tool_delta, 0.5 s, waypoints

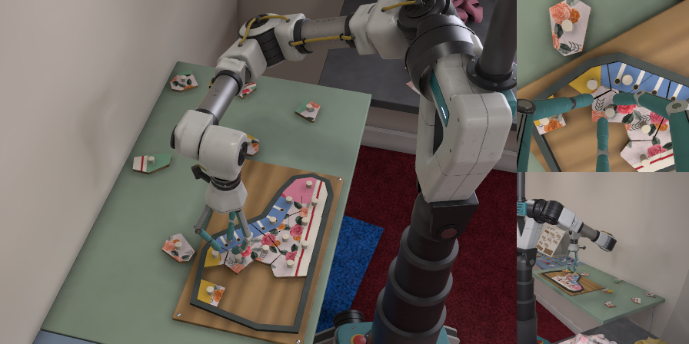R -59 1354 1046, -1 100 0, 95 1 31, 29, tips 0 -21 200, 18 11 200, -18 10 200. Base. Camera 1420, 0 73 68, 100 -1 0

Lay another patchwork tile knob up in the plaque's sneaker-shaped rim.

R564407511500499445500t500500500i500500500m500500500 B500500500
